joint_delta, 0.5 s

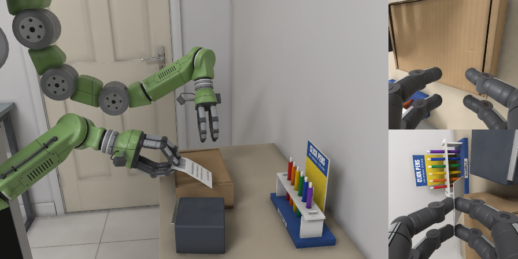R joints -36 -29 4 139 113 70 26, 455 -126 159, 93 -11 -34, -34 4 -94, 0, tips 18 -5 146, 18 8 146, -18 7 146, -18 -6 146. L joints 2 13 43 61 153 149 41, 570 87 132, 1 -51 -86, 1 86 -51, 26, tips 19 21 147, 18 -21 146, -18 -21 147, -18 21 146. Torso joints 685. Base. Camera 445 -903 535, 8 93 -35, 99 -9 -4

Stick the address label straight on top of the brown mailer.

R389629529382436593480500t500505497i500492496m500494497r500507497 L500498501501499501499501t500501500i500500500m500500500r500500500 B500500500
